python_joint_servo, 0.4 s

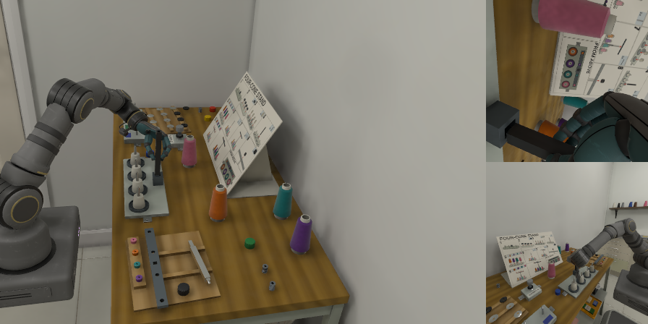R joints -41 39 26 84 -72 99 59, 407 254 102, 1 -84 -55, 100 1 -1, 12, tips 12 26 104, 18 49 105, 3 50 105. Torso joints 383. Base. Camera 314 -892 780, 26 82 -51, 97 -24 10
arm.servo_j([-0.709, 0.685, 0.455, 1.460, -1.255, 1.730, 1.038])
arm.gripper.move(0.012)
arm.move_thumb(0.012, 0.026, 0.104)
arm.move_index(0.018, 0.049, 0.105)
arm.move_middle(0.003, 0.050, 0.105)
torso.move(0.383)
base.move(0.000, 0.000, 0.000)

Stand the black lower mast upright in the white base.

arm.servo_j([-0.712, 0.696, 0.452, 1.462, -1.256, 1.724, 1.049])
arm.gripper.move(0.000)
arm.move_thumb(0.012, 0.033, 0.102)
arm.move_index(0.017, 0.045, 0.104)
arm.move_middle(0.003, 0.048, 0.104)
